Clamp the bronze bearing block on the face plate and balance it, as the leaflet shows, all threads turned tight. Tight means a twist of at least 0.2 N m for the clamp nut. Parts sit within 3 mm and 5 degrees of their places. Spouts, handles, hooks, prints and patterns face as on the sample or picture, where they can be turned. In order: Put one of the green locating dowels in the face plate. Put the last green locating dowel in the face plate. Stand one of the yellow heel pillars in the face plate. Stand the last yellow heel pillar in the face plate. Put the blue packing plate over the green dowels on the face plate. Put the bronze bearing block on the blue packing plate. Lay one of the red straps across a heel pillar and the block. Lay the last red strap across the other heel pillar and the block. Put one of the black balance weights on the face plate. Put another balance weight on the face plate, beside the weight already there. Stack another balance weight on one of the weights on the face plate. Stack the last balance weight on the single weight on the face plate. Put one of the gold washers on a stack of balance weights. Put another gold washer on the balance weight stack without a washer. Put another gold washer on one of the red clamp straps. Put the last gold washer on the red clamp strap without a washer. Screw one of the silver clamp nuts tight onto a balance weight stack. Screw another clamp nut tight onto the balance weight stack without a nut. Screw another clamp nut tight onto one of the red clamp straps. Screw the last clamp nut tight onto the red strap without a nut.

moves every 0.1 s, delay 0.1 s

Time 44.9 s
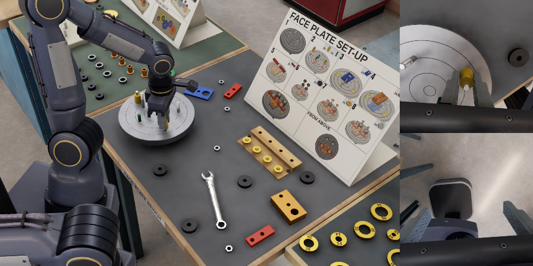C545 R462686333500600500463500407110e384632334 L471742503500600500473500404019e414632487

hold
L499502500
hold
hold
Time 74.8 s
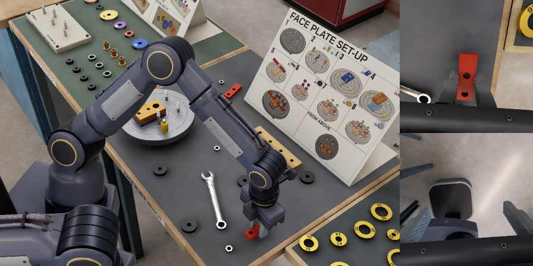C545 R462686333500600500463500407110e383632334 L530751423500600500550500413023e476647463

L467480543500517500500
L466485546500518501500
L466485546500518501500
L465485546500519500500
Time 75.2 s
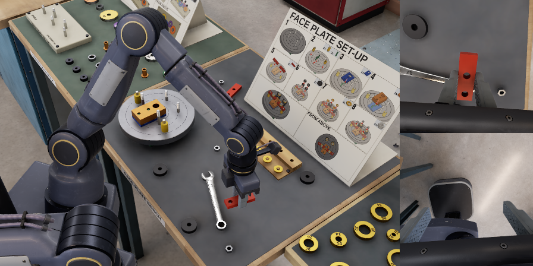C545 R462686333500600500463500407110e383632334 L517743441500600500527500404024e460639477

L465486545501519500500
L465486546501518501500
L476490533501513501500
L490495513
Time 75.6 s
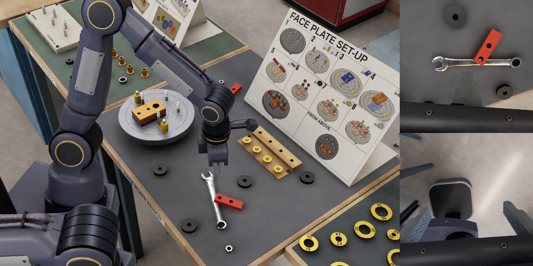C545 R462686333500600500463500407110e384632334 L503737460500600500501500400000e442634484

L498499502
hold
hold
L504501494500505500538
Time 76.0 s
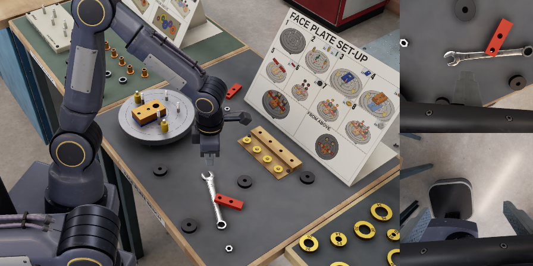C545 R462686333500600500463500407110e384632334 L502736461500600500499500400000e442634484

L511504487500510500500
L521508477500517500500
L527510470500523499500
L527513469499524499500
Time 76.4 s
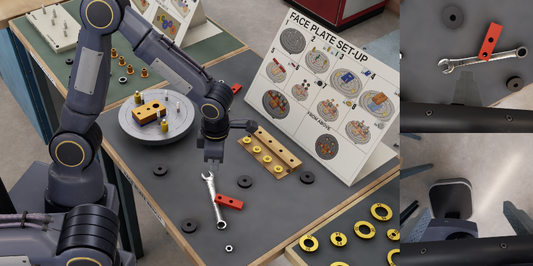C545 R462686333500600500463500407110e384632334 L509739454500600500480500402009e453637481

L522516475499520500500
L514518484500512500500
L507518492500506499500
L501511498
